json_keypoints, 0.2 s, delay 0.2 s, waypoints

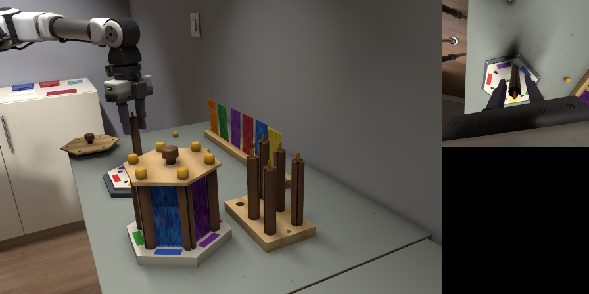R 589 118 116, 0 -1 -100, 78 62 -1, 38. Base. Camera 551 -798 388, 25 90 -35, 96 -29 -5
{"arm": {"points": [589.6, 120.1, 235.6, 566.6, 100.2, 115.9, 612.2, 136.6, 115.3]}, "base": [0.0, 0.0, 0.000]}

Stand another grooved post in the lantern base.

{"arm": {"points": [596.9, 107.2, 275.6, 573.1, 87.9, 155.9, 619.1, 123.9, 155.2]}, "base": [0.4, 0.3, 0.000]}
